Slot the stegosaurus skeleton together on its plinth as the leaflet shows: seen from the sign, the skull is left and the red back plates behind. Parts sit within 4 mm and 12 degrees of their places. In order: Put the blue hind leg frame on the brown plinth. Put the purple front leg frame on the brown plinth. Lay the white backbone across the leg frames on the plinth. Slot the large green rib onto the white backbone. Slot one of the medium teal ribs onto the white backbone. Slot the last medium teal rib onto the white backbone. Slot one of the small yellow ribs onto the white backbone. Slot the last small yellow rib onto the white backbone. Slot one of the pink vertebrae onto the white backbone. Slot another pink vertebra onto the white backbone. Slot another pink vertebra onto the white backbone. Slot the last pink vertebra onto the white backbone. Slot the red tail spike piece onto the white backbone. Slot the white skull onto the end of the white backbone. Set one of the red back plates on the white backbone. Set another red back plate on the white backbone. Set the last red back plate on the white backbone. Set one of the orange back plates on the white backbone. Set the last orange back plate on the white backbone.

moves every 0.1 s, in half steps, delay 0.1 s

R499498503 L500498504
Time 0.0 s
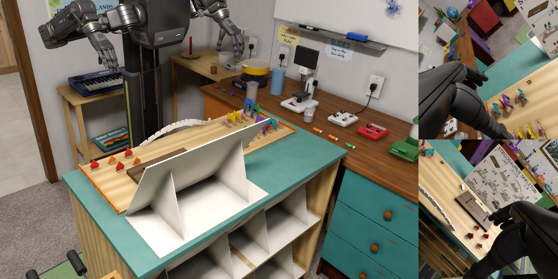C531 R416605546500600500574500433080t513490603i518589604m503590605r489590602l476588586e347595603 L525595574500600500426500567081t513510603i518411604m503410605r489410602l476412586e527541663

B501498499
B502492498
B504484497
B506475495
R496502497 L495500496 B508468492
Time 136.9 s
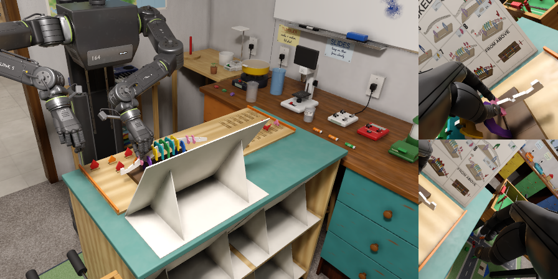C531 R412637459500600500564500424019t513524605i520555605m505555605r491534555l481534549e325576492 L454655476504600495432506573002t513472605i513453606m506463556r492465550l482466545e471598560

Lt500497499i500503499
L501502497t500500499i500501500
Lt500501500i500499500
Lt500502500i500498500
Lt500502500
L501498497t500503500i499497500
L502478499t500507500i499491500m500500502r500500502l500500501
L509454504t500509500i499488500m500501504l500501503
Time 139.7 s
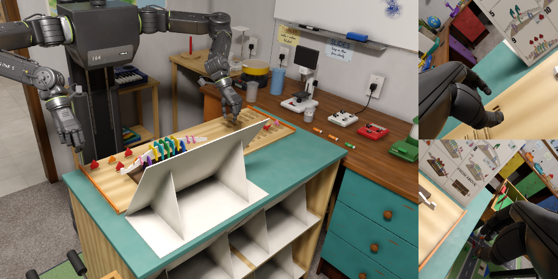C531 R412637459500600500564500424019t513524605i520555605m505555605r491534555l481534549e325576493 L531649536501600498434502575019t513482605i512439605m506464562r492466555l483468550e517584626

L609528589502502499500
L611528588
L611528588502502499500
L611530588e496506534
L609532589e495504525
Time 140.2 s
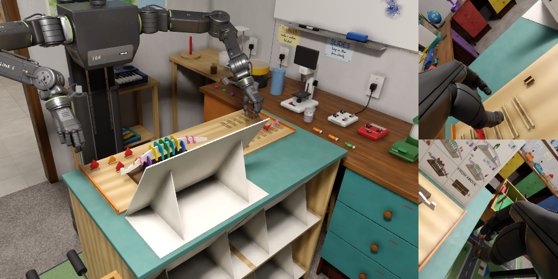C531 R412637459500600500564500424019t513524605i520555605m505555605r491534555l481534549e325576493 L556655556501600499435501576019t513482605i512439605m506464562r492466555l483468550e516586640

L609532589500500500500e497512515
L608534587
L604536583502500499500
L590538570502500499500
L567534552
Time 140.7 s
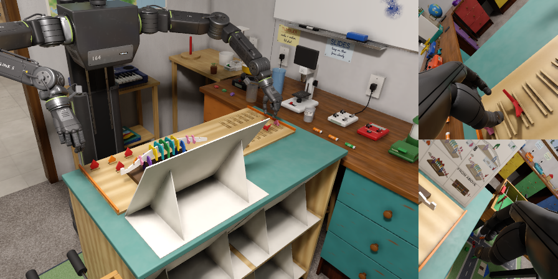C531 R412637459500600500564500424019t513524605i520555605m505555605r491534555l481534549e325576493 L578661573500600499435500576019t513482605i512439605m506464562r492466555l483468550e516590640

L539526531
hold
hold
hold
hold
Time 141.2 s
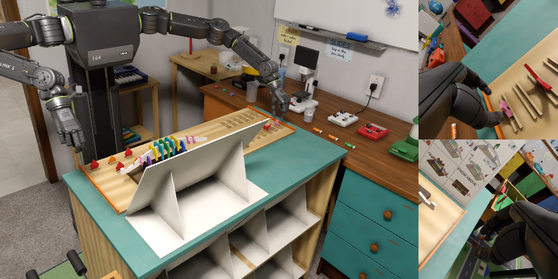C531 R412637458500600500564500424019t513524605i520555605m505555605r491534555l481534549e324576493 L585665579500600500435500576019t513482605i512439605m506464562r492466555l483468550e516593638

hold
hold
hold
L496498497
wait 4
L498518496t500494500i500504501
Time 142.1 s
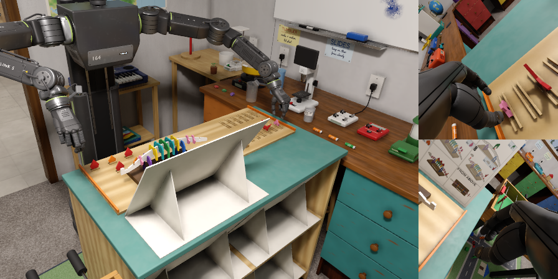C531 R412637459500600500564500424019t513524605i520555605m505555605r491534555l481534549e325576493 L585665579500600500435500576019t513482605i512439605m506464562r492466555l483468550e516593638

L498532496502502499500
L498538496t500495500i500505500
L499532498t500495500i501507500
L499522498500500500500t500496500i501507500
Lt500495500i501506500
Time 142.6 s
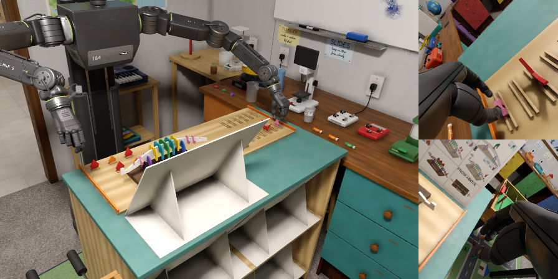C531 R412637458500600500564500424019t513524605i520555605m505555605r491534555l481534549e325576493 L585670579500600500436500577008t513475605i513446606m506464562r492466555l483468550e515597636

Lt500495500i501507500
Lt500495500i501507500
Lt500498499i500503499
Lt500494498i500507497m500500499r500500499l500499499
Li501507497m500500497r500500497l500500498
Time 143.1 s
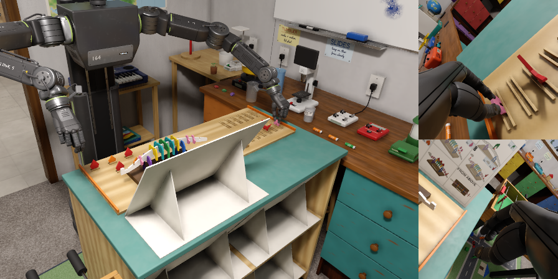C531 R412637458500600500564500424019t513524605i520555605m505555605r491534555l481534549e325576493 L585671579500600500436500577002t513472605i514451607m506464562r492466555l483468550e515597635

L498502496t500491498i501508498
Lt501492498m500500497r500500497l500500498
Lm500500497l500500498
hold
Lm500500498r500499498l500499499
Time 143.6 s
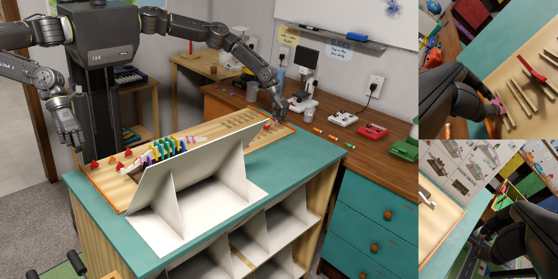C531 R412637459500600500564500424019t513524605i520555605m505555605r491534555l481534549e325576493 L585671579500600500436500577001t513471605i513452606m506464557r492466551l482467546e515597635

L496496497
L495488496
L486464487
L470442473
L443428454e503440535
L416428434
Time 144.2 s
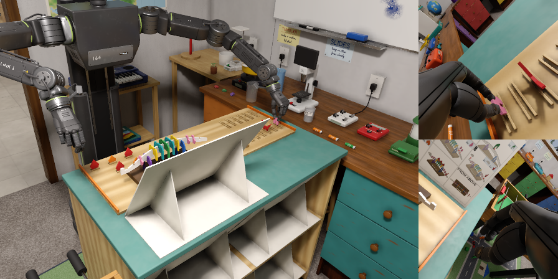C531 R412637458500600500564500424019t513524605i520555605m505555605r491534555l481534549e325576493 L583667577500600500436500576001t513471605i513452606m506463556r492466550l482466546e516594638

L400436420
L391444411
L389450408
L387454404
Re500498500 L385458405e505478475
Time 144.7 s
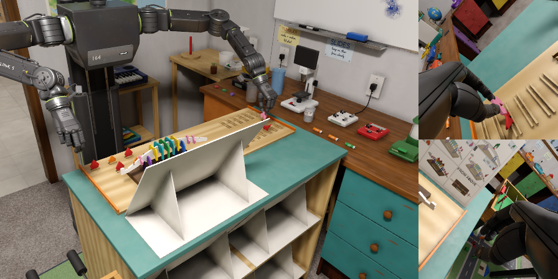C531 R412637458500600500564500424019t513524605i520555605m505555605r491534555l481534549e325576492 L562653561501600500435500576001t513471605i513452606m506463556r492466550l482466546e516583641

L384464404e506480460
L385466405e506480451
L384468404
L384472404
L384474404
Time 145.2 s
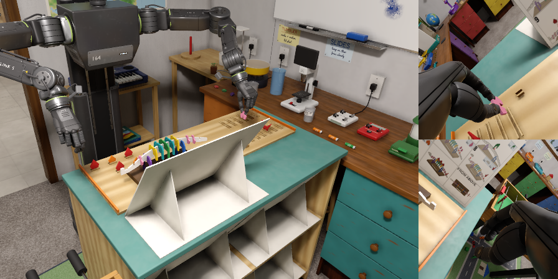C531 R412637458500600500564500424019t513524605i520555605m505555605r491534555l481534549e325576493 L539645543501600500435500576001t513471605i513452606m506463556r492466550l482466546e517580630

L384476404e496486418
L384478404
L384480404
L384482404
L384484404e471492393
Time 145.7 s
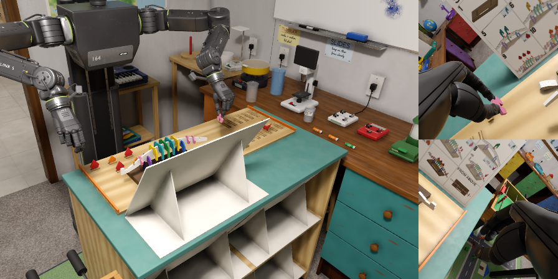C531 R412637458500600500564500424019t513524605i520555605m505555605r491534555l481534549e325576493 L517640526501600500435500576001t513471605i513452606m506463556r492466550l482466546e516578614

L383486402e464490392
L383490402e455494388
L381492403498500501500e447500390
L381496403e441504395
L381500403e429504393
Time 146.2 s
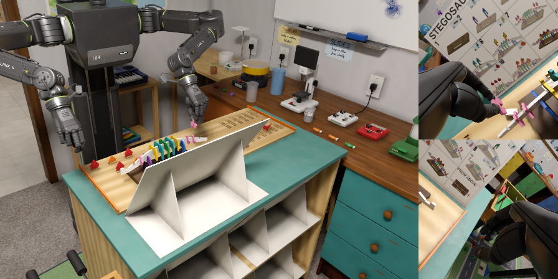C531 R412637458500600500565500424019t513524605i520555605m505555605r491534555l481534549e325576492 L494637507500600500435500576001t513471605i513452606m506463556r492466550l482466546e507577591

L383502402
L381506403
L382514404
L384524404
L388540406e389564421
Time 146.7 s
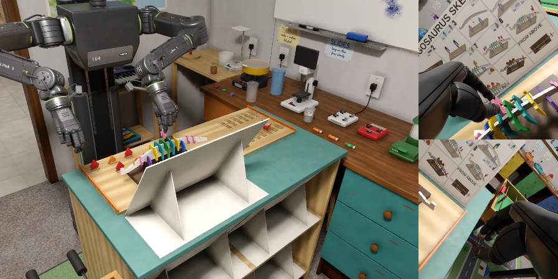C531 R412637458500600500564500424019t513524605i520555605m505555605r491534555l481534549e325577493 L469638488500600500435500576001t513471605i513452606m506463556r492466550l482466546e490579570

L399556414e386578432
L422568435e408574456
L449570457e431564474
L476552477
hold
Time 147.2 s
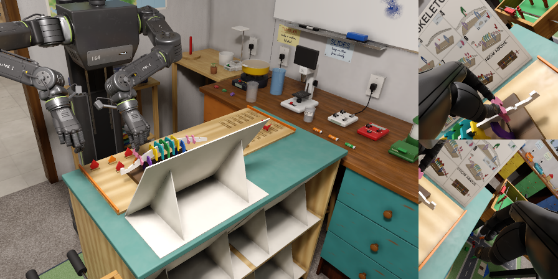C531 R411637458500600500564500424019t513524605i520555605m505555605r491534555l481534549e325576492 L450648473500600501435499576001t513471605i513452606m506463556r492466550l482466546e468592557

L499514494
hold
hold
hold
L501504497500498500500
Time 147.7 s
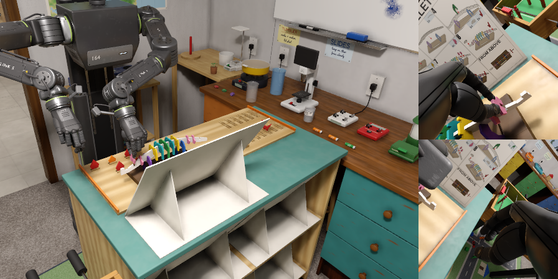C531 R412637458500600500565500424019t513524605i520555605m505555605r491534555l481534549e325576492 L449651472500600500435500576001t513471605i513452606m506463556r492466550l482466546e466595557

hold
L501504497498496496500
L502506499495496496500
L501510497495496496500
L501516497
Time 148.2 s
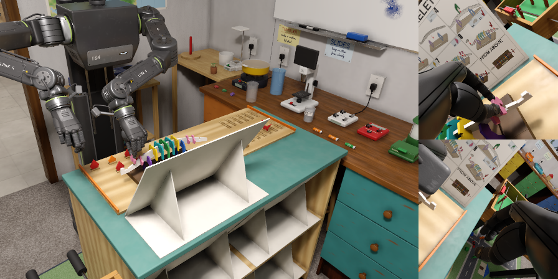C531 R412637458500600500564500424019t513524605i520555605m505555605r491534555l481534549e325576492 L449652472502600498434503575001t513471605i513452606m506463556r492466550l482466546e466595557

L501518497e505516504
L501518497e502524504
L501518497
L500518496
L500518496
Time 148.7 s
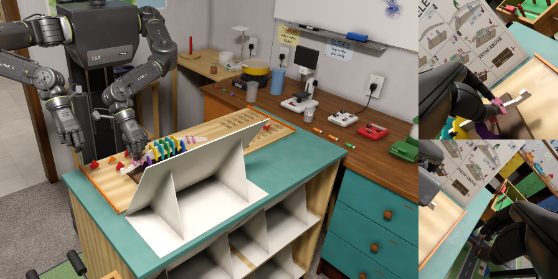C531 R412637458500600500564500424019t513524605i520555605m505555605r491534555l481534549e325576492 L450654472502600497433503574001t513471605i513452606m506463556r492466550l482466546e466598558

L500516496
L500516496
L500516496
L498514496
L499510498
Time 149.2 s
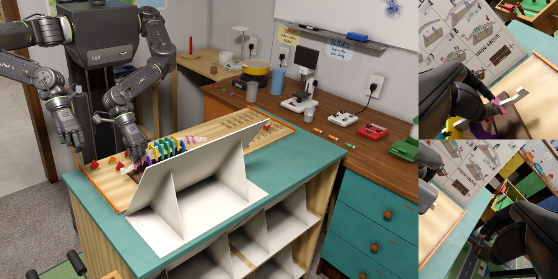C531 R412637458500600500564500424019t513524605i520555605m505555605r491534555l481534549e325576492 L449657472502600497433504574001t513471605i513452606m506463556r492466550l482466546e465600558

hold
hold
L500504496
L500504496
hold
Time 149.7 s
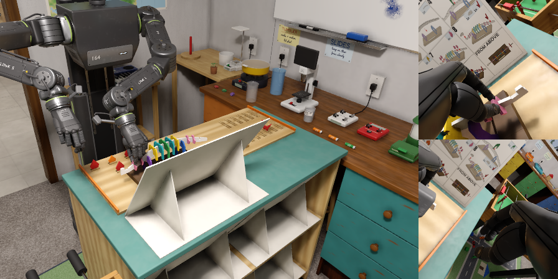C531 R412637458500600500564500424019t513524605i520555605m505555605r491534555l481534549e325576492 L449658472502600497433504574001t513471605i513452606m506463556r492466550l482466546e465601558

hold
hold
L501504497
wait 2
L500504496
hold
L500504496
hold
Lt501494499i501506498l500500499
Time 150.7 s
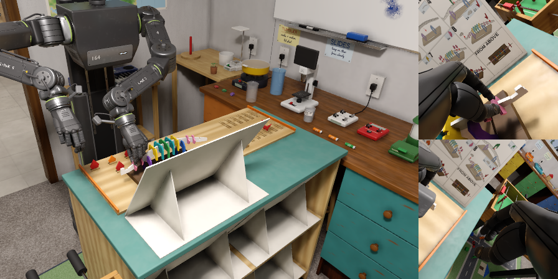C531 R412637458500600500564500424019t513524605i520555605m505555605r491534555l481534549e325576492 L449658472502600497433504574001t513471605i513452606m506463556r492466550l482466546e465601558

L501502497t500498499i500502499
Lt500501500i500499500l500500501
Li500499500l500500501
L500502496t500502500i500498500
Lt500502500i500498500
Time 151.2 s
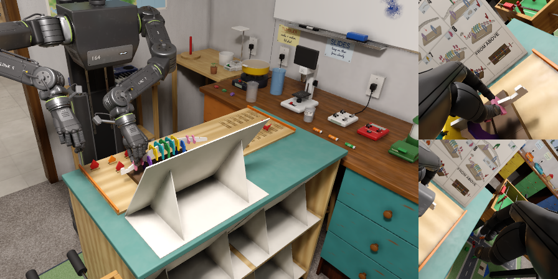C531 R412637458500600500564500424019t513524605i520555605m505555605r491534555l481534549e325576492 L450658472502600497433504574004t512473605i513450606m506463556r492466550l482466546e465601558

L500498496t500505500i499494500m500500501r500500501
L502480499500498500500t500509499i499490499m500501503r500500502l500500501
L509456504500496500500t500509499i499489499m500500504l501501502
L530440522498488501500t500506500i500493500m499500504r500500502l501501502
L558436544498480501500t500502500i500497500m499499503l501501502e582462530
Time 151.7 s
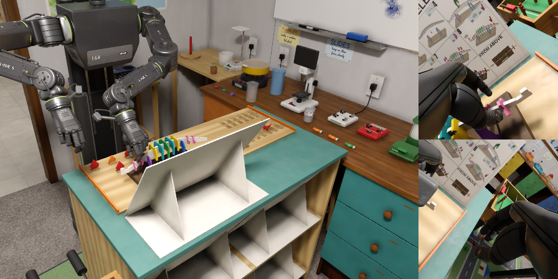C531 R412637458500600500565500424019t513524605i520555605m505555605r491534555l481534549e325576492 L451652474502600497432504573019t512483604i512439605m506464560r492466552l482467548e468598558

L581448565496470502500m500500502r500500502e600444542
L598462581496464502500l500500501e601428548
L608478590498460501500m500500501r499500502l500500501e595420553
L611488592498458501500e586422558
Re498498501 L612496594498456501500e577424563
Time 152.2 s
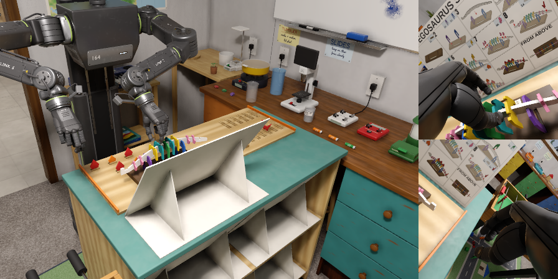C531 R412637459500600500565500424019t513524605i520555605m505555605r491534555l481534549e325576492 L468644487502600493418506557020t512483604i512438605m505464562r492466554l482468550e484589565

L612500594498456501500e567424564
L612506594499456503500e553420560
L614508593497458504500e544418560
L614512593497458504500e536422558
L615514595496456502500e531432558
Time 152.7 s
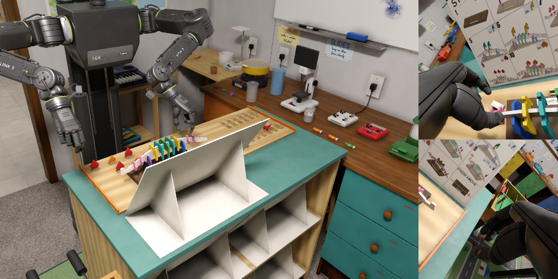C531 R412637459500600500565500424019t513524605i520555605m505555605r491534555l481534549e325576492 L493645507503600491404506529020t512483604i512438605m505464562r491466555l482468550e498570579

L612516594498456501500e536458562
L612516594498456501500e542480568
L612518594498456501500e545496575
L612522594496458502500e545504578
L611524592496458502500
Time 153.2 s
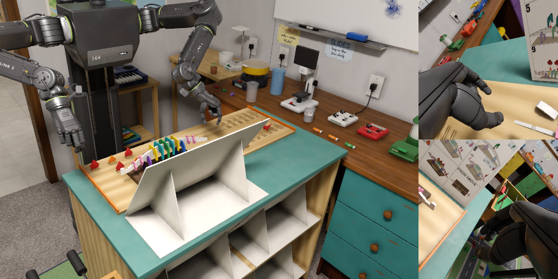C531 R412637459500600500565500424019t513524605i520555605m505555605r491534555l481534549e325576492 L516648526505599489400504499020t512483604i512438605m505464562r491466555l482468550e506566592

L609524591496458500500
L609526591496458500500
L609528591497458499500
L609530591498458501500
L608532590496460500500
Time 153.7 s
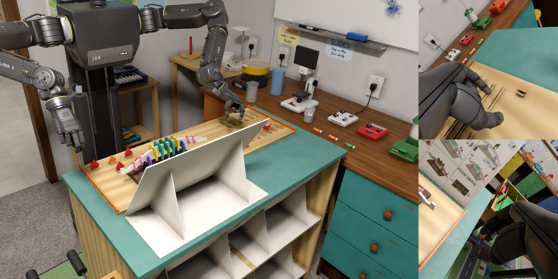C531 R412637459500600500564500424019t513524605i520555605m505555605r491534555l481534549e325576492 L538653545507599488405503470020t512483604i512438605m505464562r491466555l482468550e513570606

L608534590496460500500e517526557
L607536588496460500500e515536553
L606540586496460500500e513546545
L601544586497462499500
L585546572497468499500
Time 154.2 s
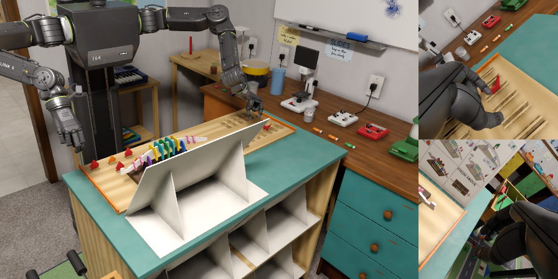C531 R412637459500600500564500424019t513524605i520555605m505555605r491534555l481534549e325576493 L560660563509599487417500445020t512483604i512438605m505464562r491466555l482468550e516578615

L564544556497476499500
L539532531499484498500
L519518515
hold
L502502499500500500500
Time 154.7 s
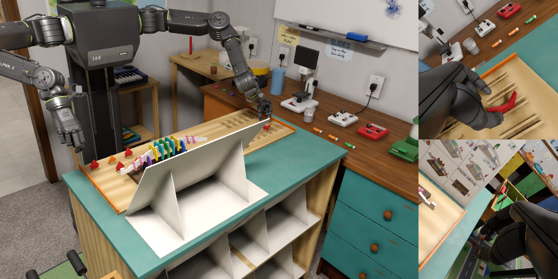C531 R412637458500600500564500424019t513524605i520555605m505555605r491534555l481534549e325576493 L569666570511598487424500435020t512483604i512438605m505464562r491466555l482468550e516583616

hold
hold
hold
L498518496t500495500i500505500
L496534497e499530503
L496538497i500506500e499536503
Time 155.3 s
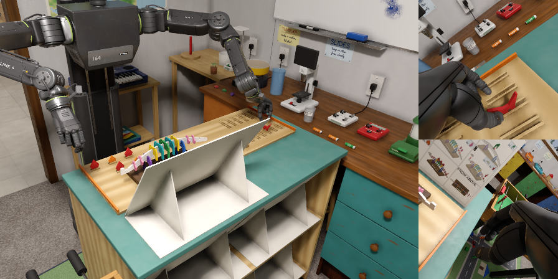C531 R412637458500600500564500424019t513524605i520555605m505555605r491534555l481534549e325576493 L569666570511598487424500436018t512482604i512439605m505464562r491466555l482468550e516583616

L498532496t500496500i500506500e498532505
L500522496t500496500i500506500
Lt500496500i500506500
Lt500496500i501506500
Lt500496500i501506500
